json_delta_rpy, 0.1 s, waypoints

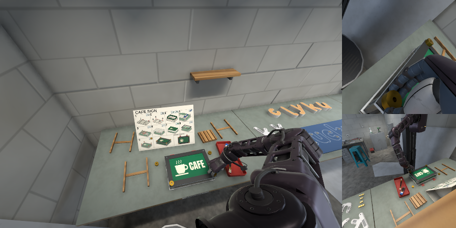R 258 -390 896, 0 0 -100, 12 99 0, 19, tips 12 21 104, 20 53 106, 5 52 105, -8 34 48, -18 34 44. Base. Head -28 42. Camera 124 -43 1606, 66 -34 -67, -47 -89 0

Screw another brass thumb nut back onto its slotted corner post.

{"arm": {"position": {"x": -1.7, "y": 0.0, "z": 0.3}, "rotation": {"roll": 0.3, "pitch": -0.1, "yaw": -27.6}, "grip": 0.06, "thumb": {"thumb_x": 4.4, "thumb_y": 12.0, "thumb_z": -3.0}, "index": {"index_x": -1.3, "index_y": -8.5, "index_z": -3.1}, "middle": {"middle_x": 0.5, "middle_y": -4.2, "middle_z": -1.7}, "ring": {"ring_x": -0.1, "ring_y": -0.7, "ring_z": 0.7}, "little": {"little_x": 0.2, "little_y": 0.1, "little_z": -0.2}}, "base": {"forward": 0.3, "left": 0.4, "turn_left": 0.0}, "head": {"pan": 0.6, "tilt": 0.2}}
